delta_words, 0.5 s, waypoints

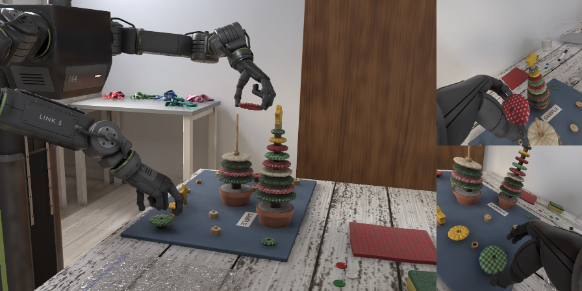R -123 347 934, 4 94 33, 99 0 -13, 66, tips 13 1 105, 20 79 106, 5 79 105, -9 34 56, -18 33 50. L 84 145 1133, -16 94 -31, -89 0 46, 58, tips 13 -4 104, 20 -74 105, 5 -75 105, -8 -34 50, -18 -33 45. Base. Camera 409, 0 22 98, 100 -1 0

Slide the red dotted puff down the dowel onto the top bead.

R right 0 close 1i500500501m500500500r500500500l500500500 L left 36 down 10 near 16 tipaway 0 close 15t501490500i499506500m500504500r500499498l500499499 B500500500
